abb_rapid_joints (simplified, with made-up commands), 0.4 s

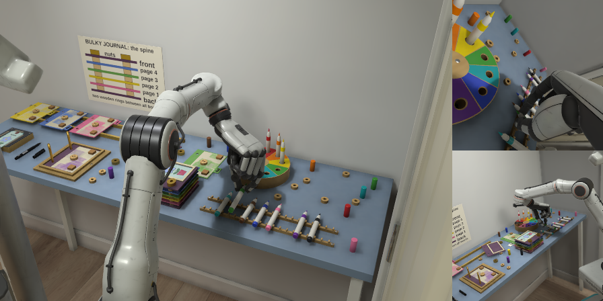R joints -35 27 77 -79 126 52, 550 196 61, -29 -16 -94, 40 -92 3, 0, tips 30 54 177, 31 82 176, 8 57 90, -14 54 83, -31 53 78. Torso joints 287. Base. Camera -168 -559 811, 56 65 -52, 75 -66 0
MoveAbsJ [-35.5,27.0,77.2,-79.2,126.1,52.5], v10, fine, tool0;
g_MoveTo 0.0;
Set_thumb [29.5,54.2,177.0];
Set_index [31.1,81.9,176.0];
Set_middle [7.7,57.2,90.4];
Set_ring [-14.1,53.7,83.5];
Set_little [-30.6,53.2,77.6];
Set_torso [287.0];
Set_base [0.0,0.0,0.0];

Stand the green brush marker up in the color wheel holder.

MoveAbsJ [-37.3,21.5,80.4,-80.0,120.5,70.2], v150, fine, tool0;
Set_thumb [30.8,60.2,175.2];
Set_index [30.5,77.1,174.3];
Set_middle [7.7,56.4,91.2];
Set_ring [-14.4,53.8,83.4];
Set_little [-29.9,53.4,77.8];
